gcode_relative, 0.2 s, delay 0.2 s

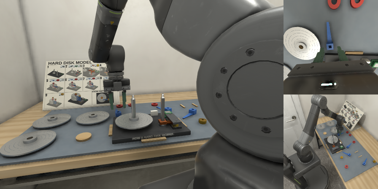R 586 76 60, -1 0 -100, -6 -100 0, 44. Base. Camera -23 175 261, 92 -32 -24, -34 -94 -3

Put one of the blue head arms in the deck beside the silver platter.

G4 P0
